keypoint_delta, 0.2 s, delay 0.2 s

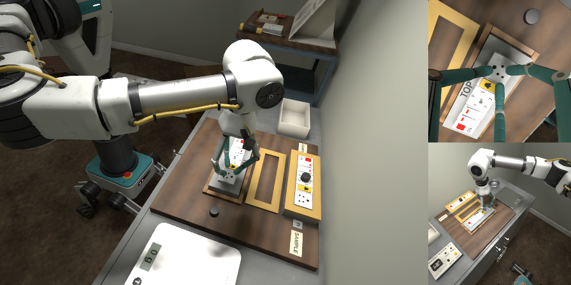R 71 465 390, 0 100 0, -95 0 33, 22, tips 0 -18 199, 15 9 199, -15 9 199. Camera 560, 4 69 73, 100 -6 0

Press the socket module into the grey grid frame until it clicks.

R500521500489500504509500497t500504500i497498500m503498500
